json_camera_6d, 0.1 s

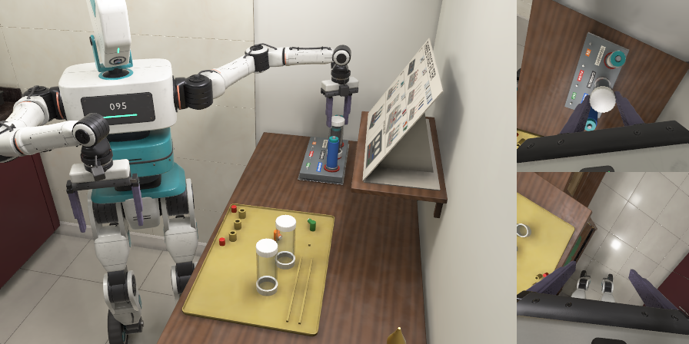R -365 126 1194, 1 85 53, -99 10 -14, 128. L 299 -190 1817, 2 85 52, 96 -17 23, 57. Base. Camera 985, -1 -85 -53
{"right": {"position": [-0.365, 0.126, 1.194], "rotation": [0.170, 0.518, -0.838, -0.985, 0.102, -0.137], "gripper": 0.128}, "left": {"position": [0.299, -0.190, 1.817], "rotation": [-0.288, -0.498, 0.818, 0.958, -0.168, 0.234], "gripper": 0.057}, "base": [0.000, 0.000, 0.000]}

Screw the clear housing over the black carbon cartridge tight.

{"right": {"position": [-0.365, 0.126, 1.194], "rotation": [0.170, 0.518, -0.838, -0.985, 0.101, -0.138], "gripper": 0.128}, "left": {"position": [0.300, -0.191, 1.818], "rotation": [0.161, -0.528, 0.834, 0.987, 0.064, -0.150], "gripper": 0.050}, "base": [0.000, 0.000, 0.001]}
